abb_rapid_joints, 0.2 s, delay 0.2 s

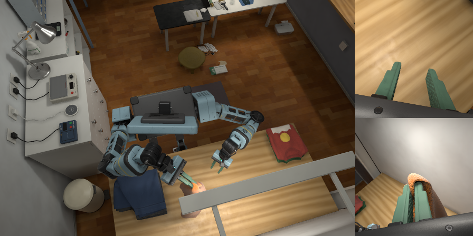R joints 148 15 -55 76 82 -76 26, 540 27 1426, 64 65 -41, 71 -70 1, 5. L joints 71 68 -31 139 83 -81 12, 410 236 958, 33 -38 -87, -76 -65 -1, 41. Torso joints 384. Base. Camera 704 -69 2414, -43 10 -90, 23 97 -1
T_ROB_R: MoveAbsJ [147.7,14.9,-55.5,76.4,82.2,-75.5,25.6], vmax, fine, tool0;
T_ROB_R: g_MoveTo 5.2;
T_ROB_L: MoveAbsJ [71.3,68.2,-31.5,138.9,82.8,-81.3,11.6], vmax, fine, tool0;
T_ROB_L: g_MoveTo 40.6;
Set_torso [384.2];
Set_base [0.0,0.0,0.0];

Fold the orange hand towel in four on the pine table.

T_ROB_R: MoveAbsJ [142.0,12.5,-49.1,76.6,76.7,-79.3,24.8], vmax, fine, tool0;
T_ROB_R: g_MoveTo 6.4;
T_ROB_L: MoveAbsJ [69.1,67.4,-31.5,138.1,82.2,-81.6,11.1], vmax, fine, tool0;
Set_torso [408.8];
Set_base [0.1,-0.1,0.0];
